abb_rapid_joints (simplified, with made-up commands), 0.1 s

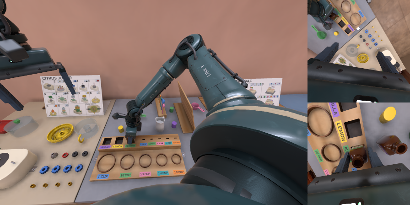R joints -67 147 35 112 -90 33 18, 429 -165 71, 13 17 -98, 80 -60 0, 50. L joints 120 12 -98 72 -61 98 -120, 480 27 396, 0 0 -100, 0 100 0, 110. Torso joints 484. Base. Head -40 38. Camera 96 -55 565, 61 -50 -61, -64 -77 0
T_ROB_R: MoveAbsJ [-67.3,147.0,34.8,111.9,-90.0,32.8,18.0], v10, fine, tool0;
T_ROB_R: g_MoveTo 50.4;
T_ROB_L: MoveAbsJ [120.4,11.9,-98.0,71.8,-61.3,98.0,-120.2], v10, fine, tool0;
T_ROB_L: g_MoveTo 110.0;
Set_torso [484.4];
Set_base [0.0,0.0,0.0];
Set_head [-39.5,37.8];

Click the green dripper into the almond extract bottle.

T_ROB_R: MoveAbsJ [-64.8,145.8,35.2,113.3,-87.9,34.3,16.5], v100, fine, tool0;
T_ROB_L: MoveAbsJ [120.5,11.9,-98.0,71.9,-61.3,98.0,-120.1], v10, fine, tool0;
Set_base [-0.1,0.0,0.0];
